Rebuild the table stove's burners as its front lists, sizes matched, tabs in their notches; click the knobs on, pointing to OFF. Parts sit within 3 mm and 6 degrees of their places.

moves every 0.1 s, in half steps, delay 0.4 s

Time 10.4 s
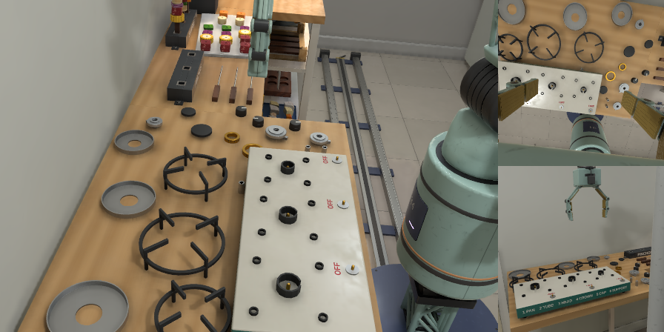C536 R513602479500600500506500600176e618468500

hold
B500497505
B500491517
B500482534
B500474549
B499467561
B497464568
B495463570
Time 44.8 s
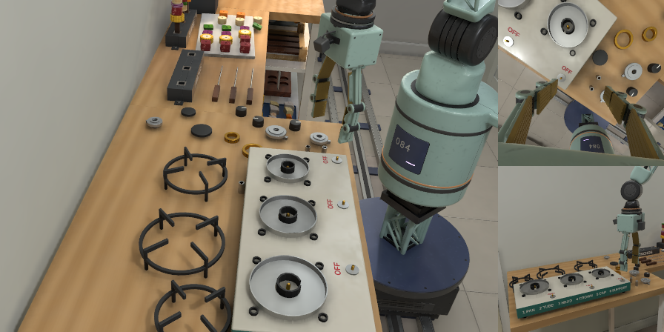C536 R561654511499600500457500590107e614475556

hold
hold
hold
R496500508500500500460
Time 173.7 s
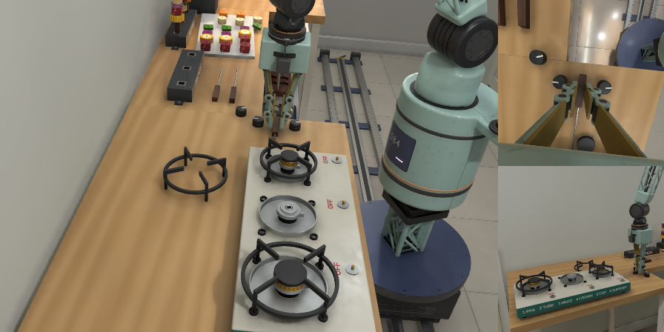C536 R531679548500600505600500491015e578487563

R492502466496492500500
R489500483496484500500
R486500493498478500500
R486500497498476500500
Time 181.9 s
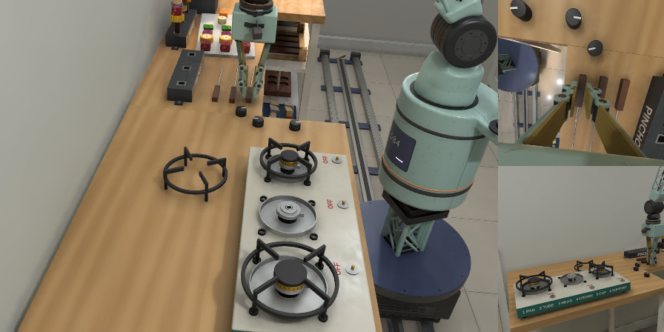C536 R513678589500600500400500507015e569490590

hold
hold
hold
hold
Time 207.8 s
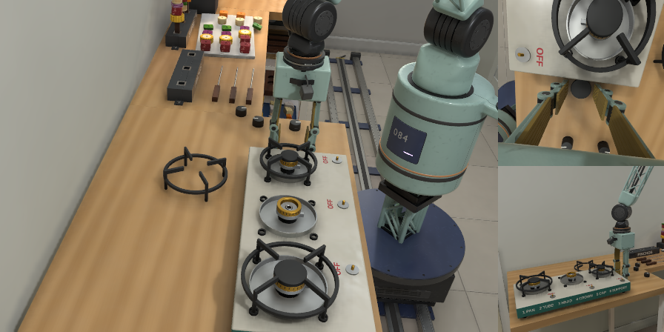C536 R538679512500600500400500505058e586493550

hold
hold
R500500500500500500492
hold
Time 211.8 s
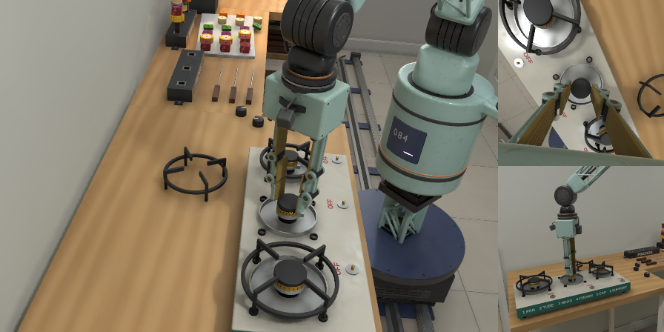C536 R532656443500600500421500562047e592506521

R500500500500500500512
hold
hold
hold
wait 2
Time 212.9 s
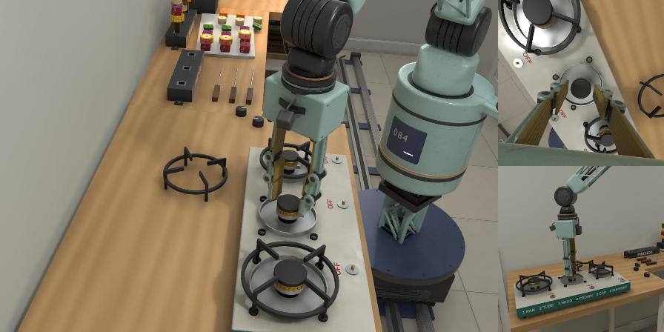C536 R532656443500600500421500562059e592506521

R420492578500518498500
R410494588500522500500
R407498594502524502500
R405498596502524502500
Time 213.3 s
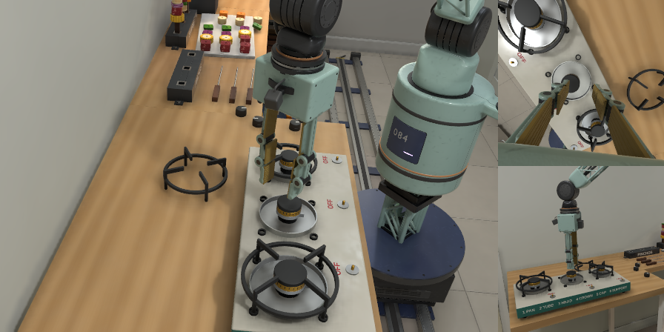C536 R525650450500600500424500565056e591504525

R405502594502522502500
R405508594502522502500
R410518592502522502500
R418532582502522502500
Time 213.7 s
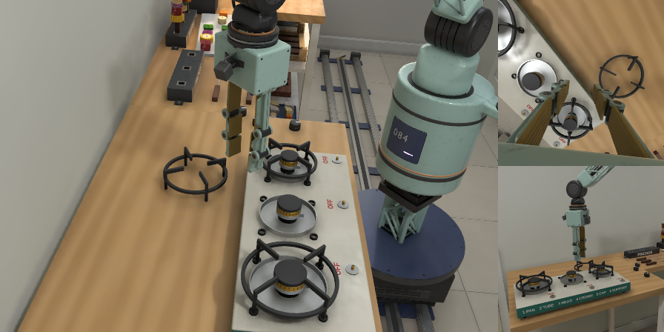C536 R506649469501600499435501576056e581503535

R433542569504520502500
R452550546504514502500
R471552529502510504500
R487544511502506504500
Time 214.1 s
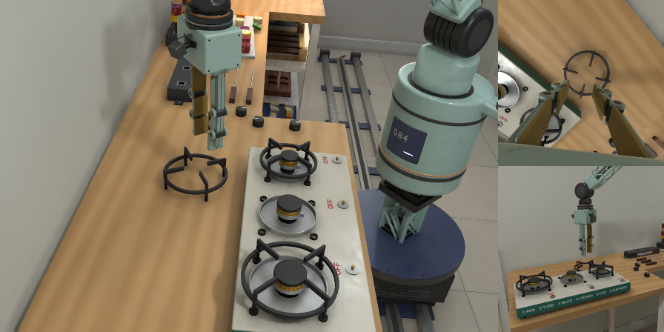C536 R486652488501600499449502586056e570505545

R498528504
R500516500
hold
hold
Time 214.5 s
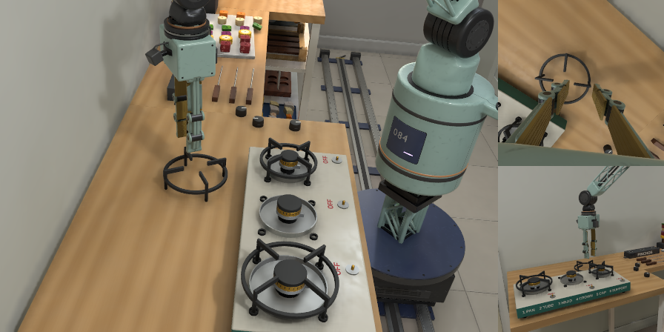C536 R477662498501600499458501591056e561511549

R500500498
hold
hold
R500512500
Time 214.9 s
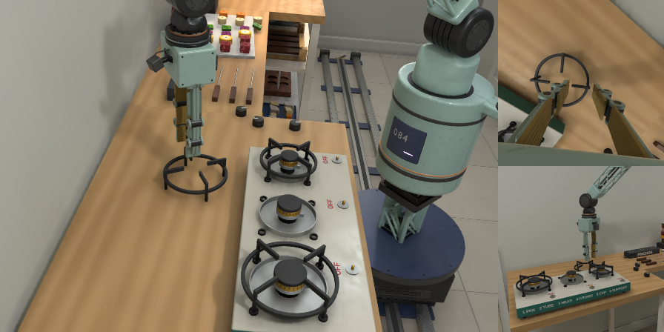C536 R477664498500600500458500591056e560512548

R500522500
R500524498
R500512500
R500504500
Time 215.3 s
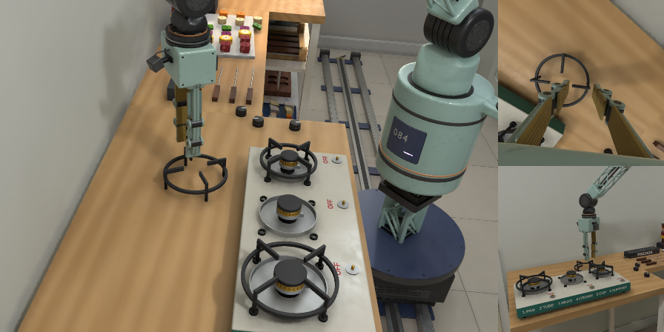C536 R477665498500600500458500591056e560512548

hold
R502502500500500500483
hold
R500500500
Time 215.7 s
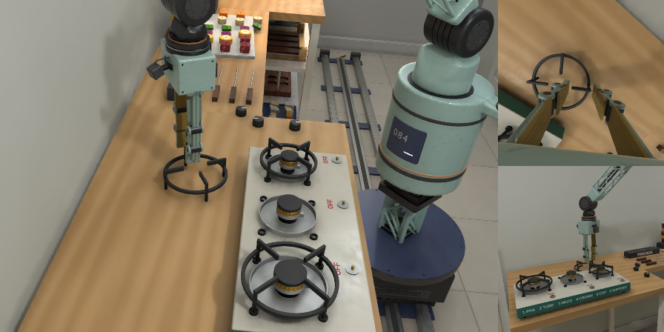C536 R477669498500600500458500591056e558514547

hold
hold
hold
R500500500500500500491
hold
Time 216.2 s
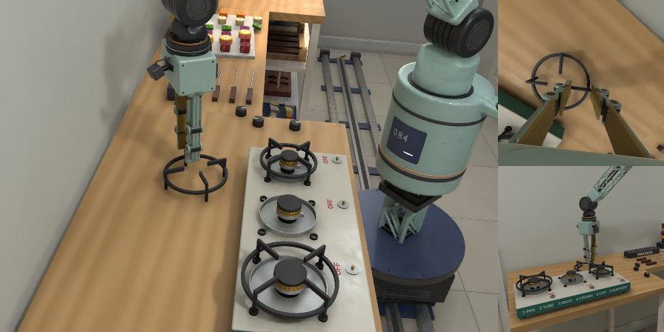C536 R477669498500600500458500591046e558514547

hold
R500484500
R500466500
R504442496500498500500
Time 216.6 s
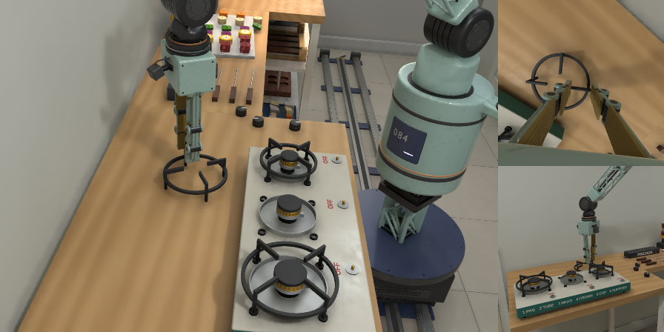C536 R477669498500600500458500591045e558514547

R506428492500494500500
R519412481500492498500
R531404469500490498500
R550410450500488498500
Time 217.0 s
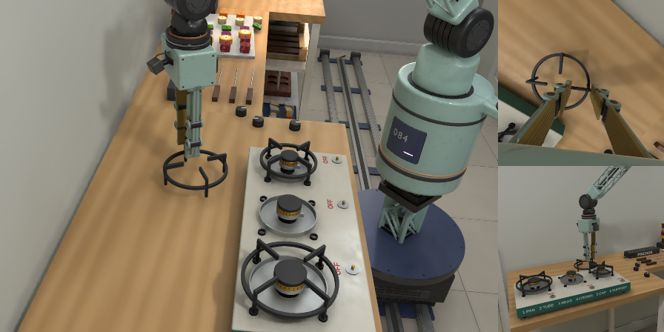C536 R477664498500600500458500591045e559512547

R565428435500486500500
R578454424500486498500
R586472418500488498500
R588490416500488498500
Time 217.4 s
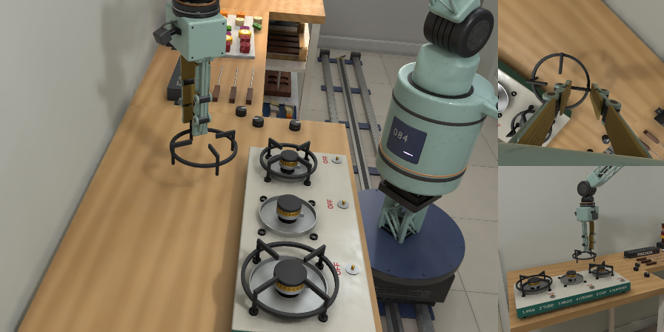C536 R482645493500600500452500588045e568505549

R588500414498486498500
R586514416498486498500
R582522422498488496500
R571534433498490496500
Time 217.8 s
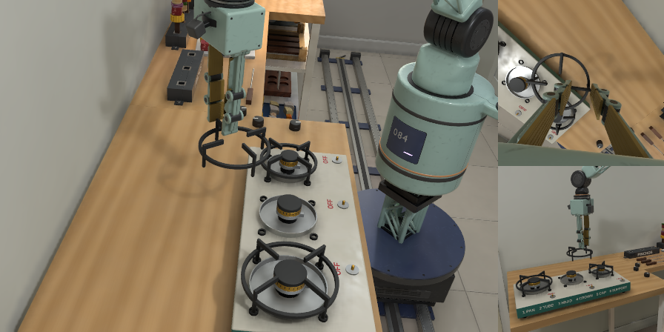C536 R499636476499600501444499583045e580499544

R555544447496490496500
R534552466
R515550485496498498500
R502540496
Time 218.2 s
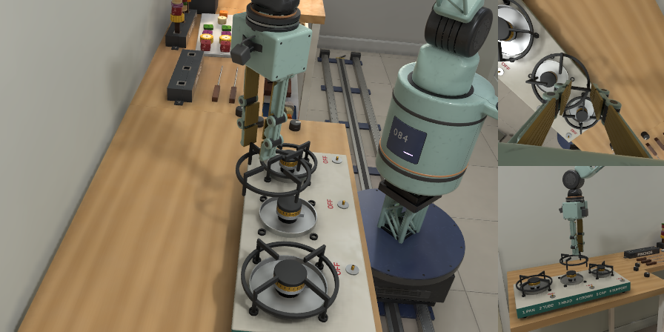C536 R517639459499600502436498577045e589499535

R500526500
R500512502
R500504502
hold
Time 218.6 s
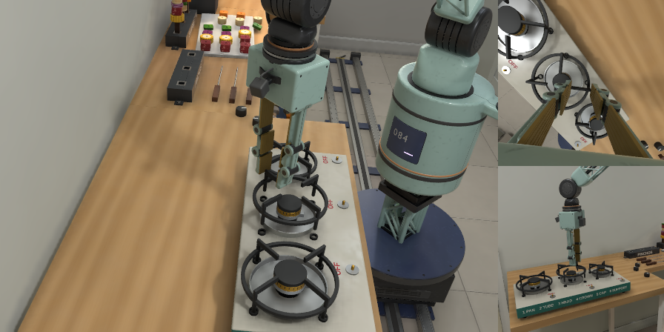C536 R523650453500600501433499575045e590502528

hold
R500500500500498500500
R500502500
R500504500500498500500
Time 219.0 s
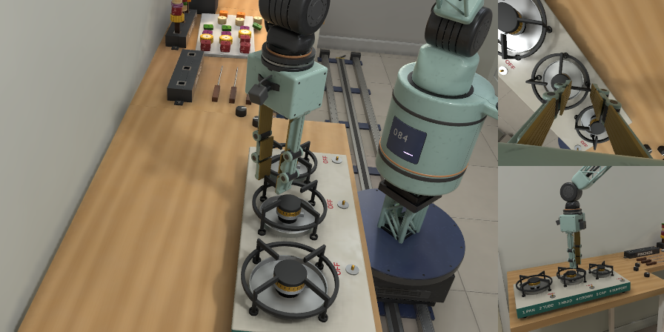C536 R523652453500600500433500575045e588503528

R500506500
R500508500
R500508500
R500508500
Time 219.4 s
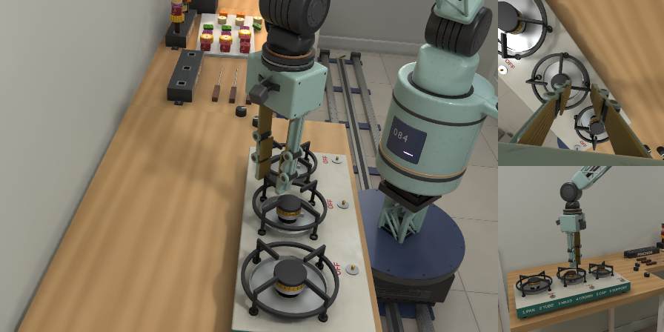C536 R523652453500600500433500574045e588503528

hold
hold
R500500500
hold
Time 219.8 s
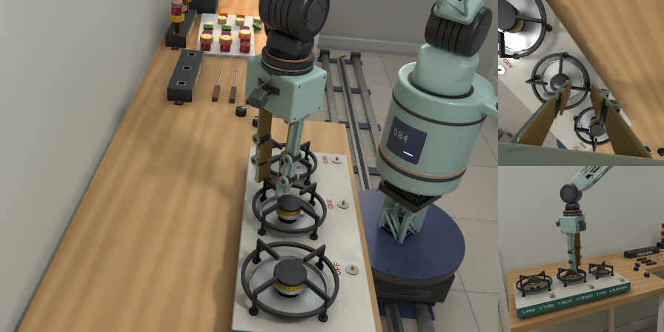C536 R523654453500600500432500574045e588504527

R500500500500500500511
hold
hold
hold
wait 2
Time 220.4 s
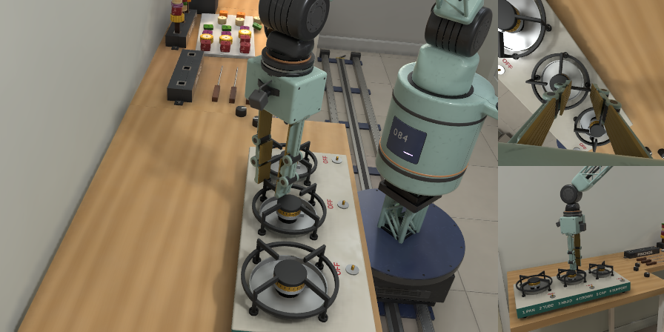C536 R523655453500600500432500574045e588504527

R500486500
R500470504500500500485
R497464526
R492472550
R488482578
R487488596
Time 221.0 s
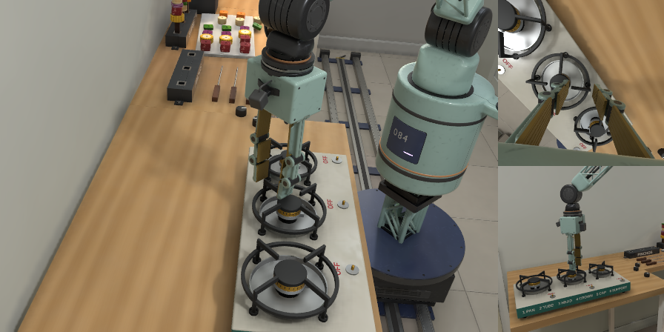C536 R523654453500600500432500574056e588504527

R485492613
R482496621
R482498625
R482498623
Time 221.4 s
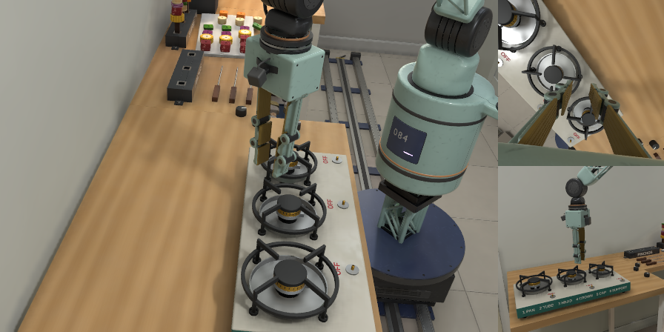C536 R522648463500600500432500574041e590498535

R482498625
R482500625
R482500625
R482500623
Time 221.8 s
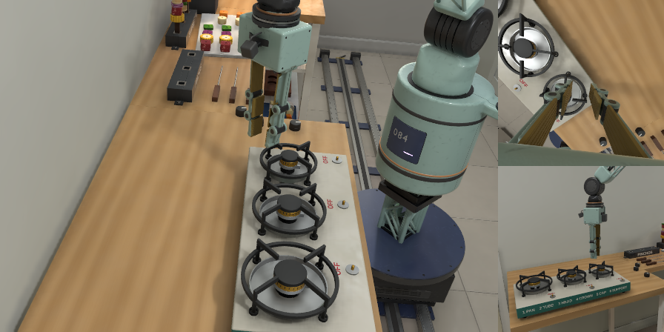C536 R518647488500600498432501574042e590491550

R482500623
R484500625
R482508625506502500500
R482516623
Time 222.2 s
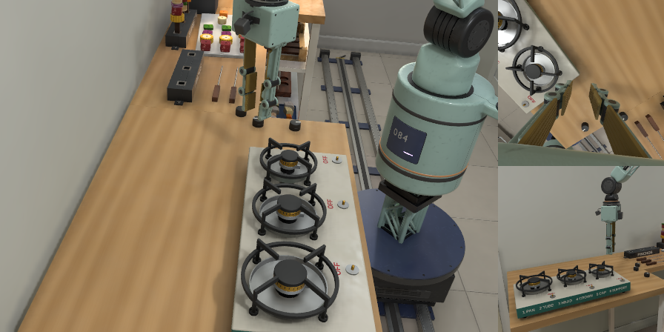C536 R515647514500600498432501574041e591486564

R482534615
R485552605
R486568579
R491572556
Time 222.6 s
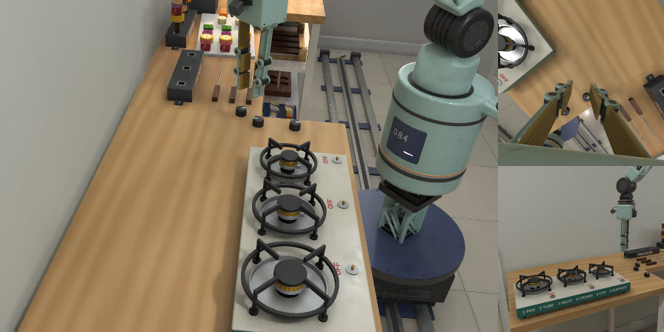C536 R511647540500600498433501574041e590482577

R495570530
R497560514
R500542506
R500526504
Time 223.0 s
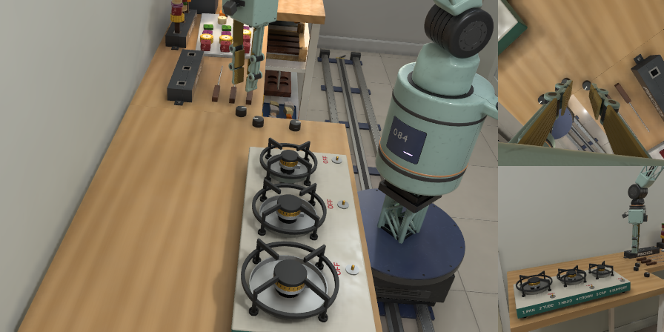C536 R508657562500600498433502574042e583484585

R500512500
hold
hold
R498500500
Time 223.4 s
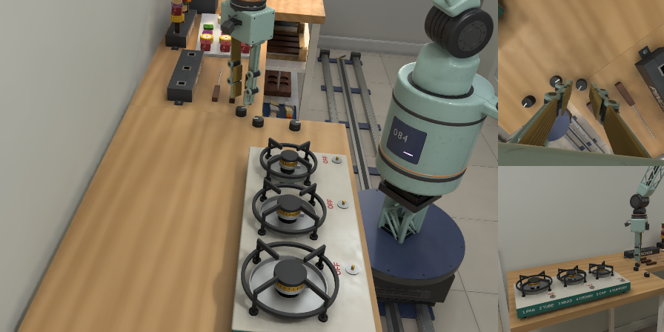C536 R507670567500600500433500574041e574490585

hold
hold
R500512500
R500524500
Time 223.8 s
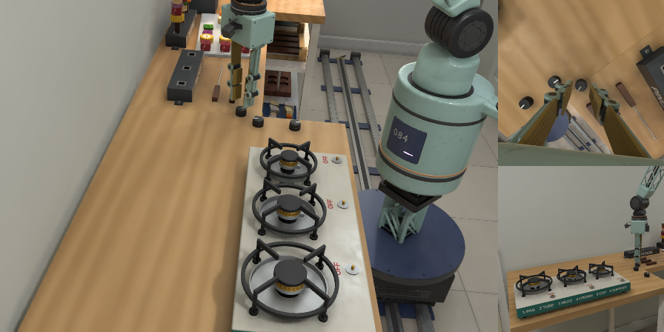C536 R507671567500600500433500574041e573490584

R498532500
R500528500500502500500
R500522500
R500514500
hold
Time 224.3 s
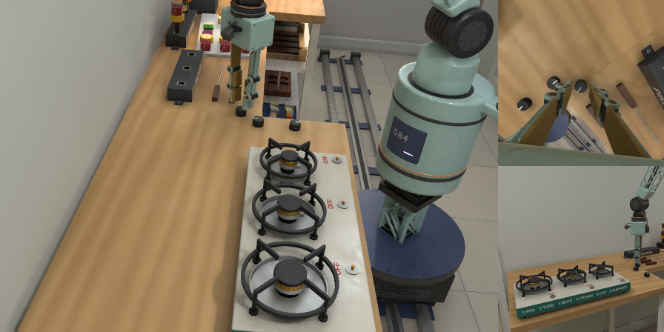C536 R507674567500600500433500574042e572491584

hold
hold
R500500500498500500480
hold
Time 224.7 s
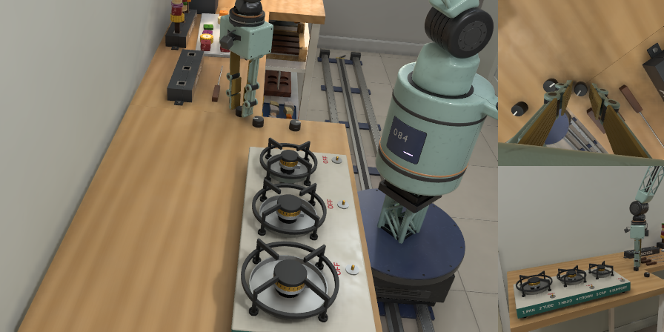C536 R507678567500600501434500575041e568494583

R502500500500500500500
hold
R500502500
hold
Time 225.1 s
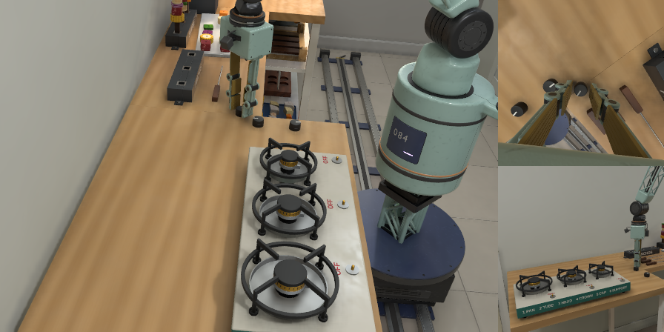C536 R507679567500600500434500575039e568494583

hold
hold
R500484500
R500462500500496500500
R504436494500482500500
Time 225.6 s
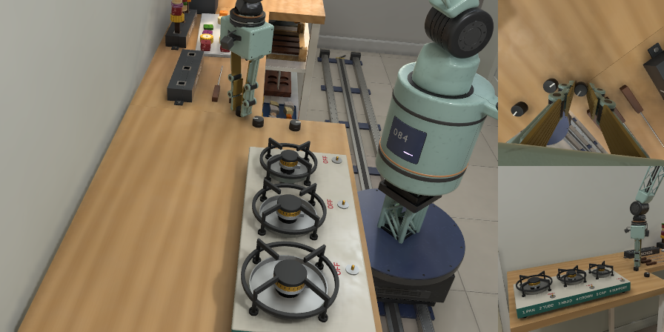C536 R507679567500600500434500575030e568494583

R507418486500466500500
R518402467500446498500
R529398445500432498500
R542416420502424498500
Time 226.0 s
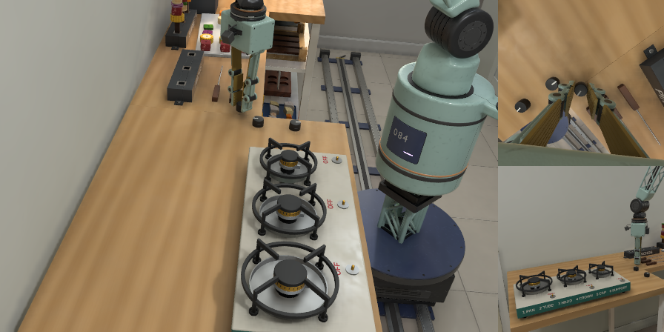C536 R507673567499600500432500573030e571492584

R553438400500420498500
R557466387500420496500
R562482381498420496500
R564496379496420496500
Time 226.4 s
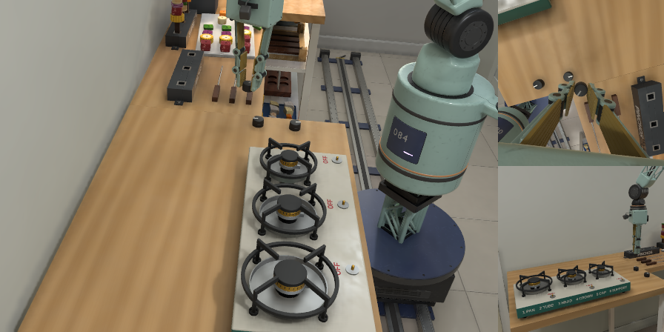C536 R512653558499600500408499539030e587483584

R564500379496420496500
R564504379494420496500
R564504379496420496500
R566502379496420496500
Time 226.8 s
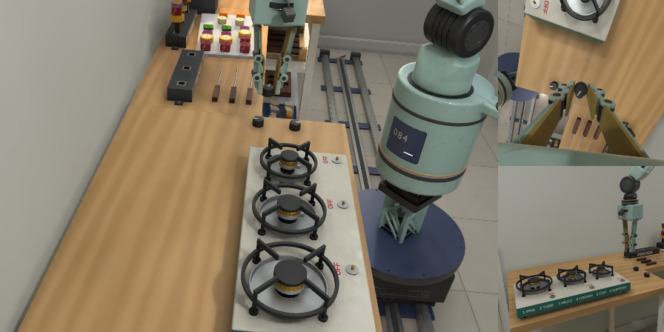C536 R524646534499600502402499481030e599479576

R564502379496422496500
R564504379494422496500
R564504379494420496500
R566508379496420496500
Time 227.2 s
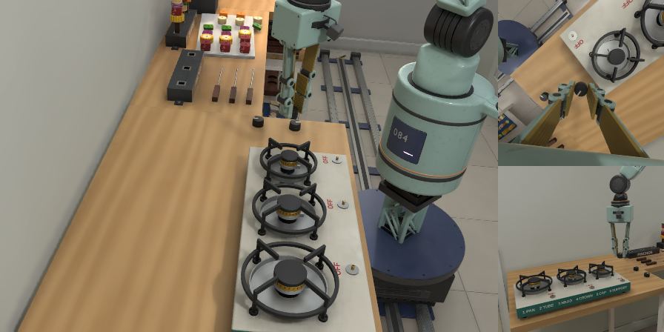C536 R538646509499600502429501429030e604480564

R564510381496422496500
R557520391496428496500
R549530406494436496500
R537538430494454498500
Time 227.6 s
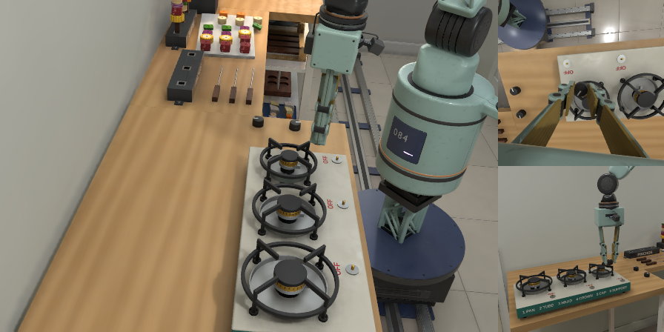C536 R551646484499600502480502402030e609483551

R524542451494470498500
R513538473496484498500
R505530488
R502516498
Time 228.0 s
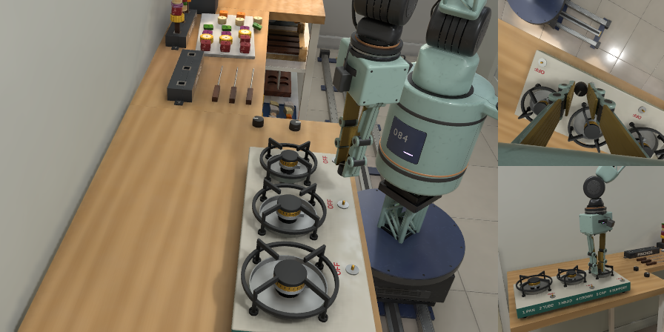C536 R562650463500600502530502405030e611488537

hold
hold
hold
R492504496
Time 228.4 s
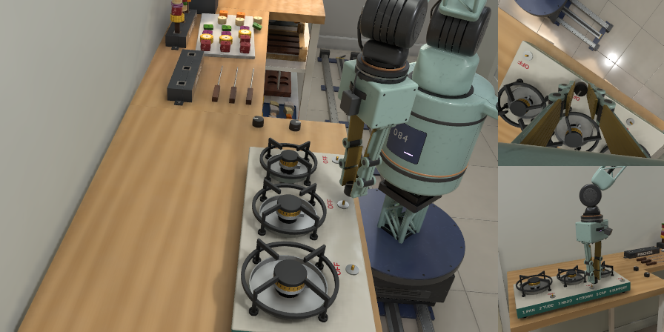C536 R565657457500600501539501408030e610492530

R484508493
R482512493
R488512495
R494508496498498502500
R498506498
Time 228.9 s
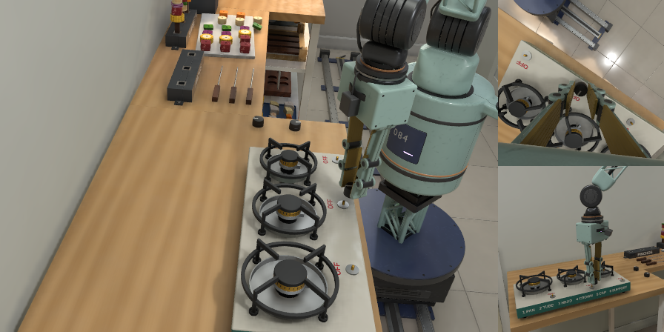C536 R564658457500600500539500408030e610492530

R500508500
R500512502
R500514502
R500514500
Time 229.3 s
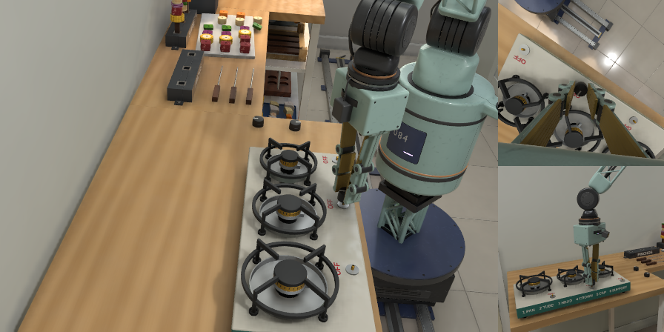C536 R562660456501600500540500408030e607494528

R500510500
R500504500
hold
hold
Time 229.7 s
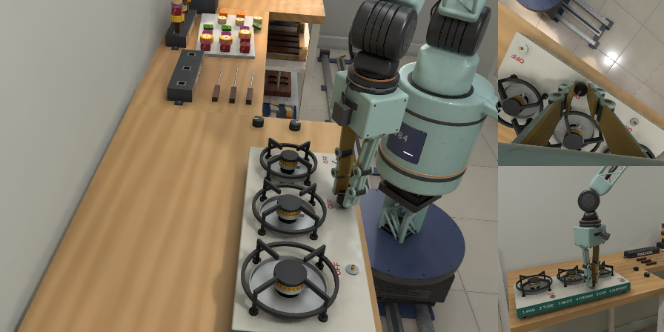C536 R562662456500600500540500408030e607495527

hold
R500506500
R500512500
R500520500
R500526500
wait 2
R500532500
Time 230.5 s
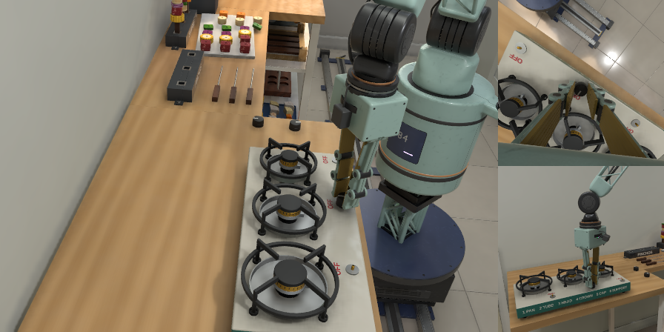C536 R562663456500600500540500408030e607495527

R500538500
hold
R500538500
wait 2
R500526498
R500516498
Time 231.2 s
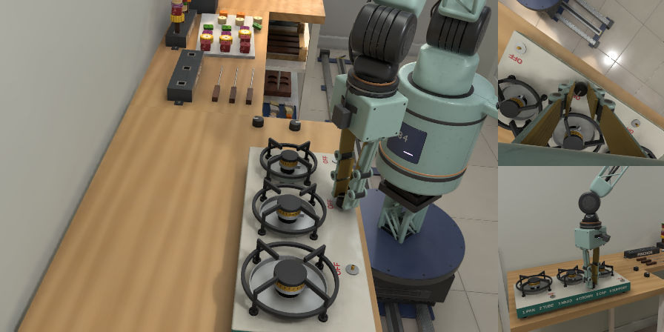C536 R562664456500600500540500408030e607496527

R500506500
R500498500
hold
R500496498
hold
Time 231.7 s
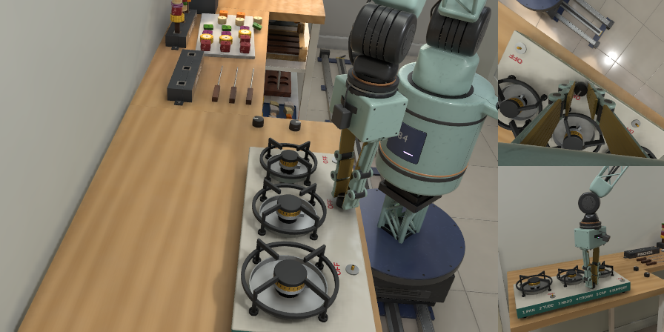C536 R562664456500600500540500408030e607496527

hold
R500500500
hold
hold
hold
R500500500500500500512
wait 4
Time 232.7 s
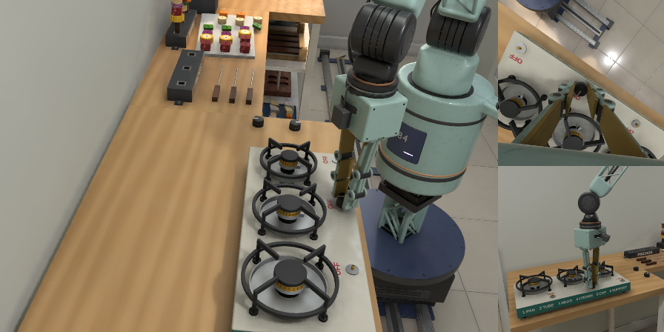C536 R562664456500600500540500408030e607495527

hold
R500482500
R500464502
R495456522500504500500
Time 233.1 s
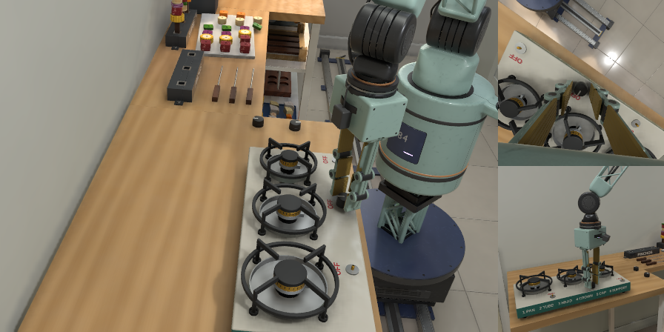C536 R562664456500600500540500408042e607495527

R490464546500506500500
R486474575500510500500
R483484597502514500500
R478494617502518498500
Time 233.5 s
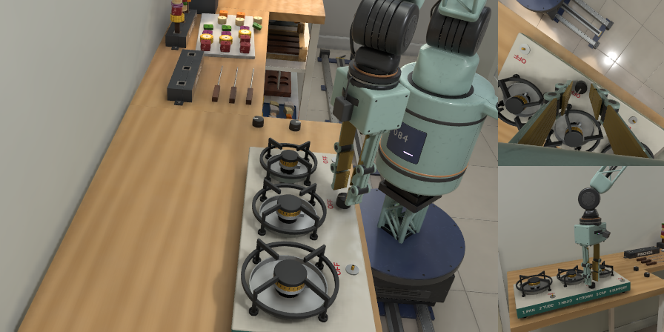C536 R562659457500600500540500408042e608494529

R476496625502520498500
R476498631502520500500
R478498629504520500500
R478500629504520500500
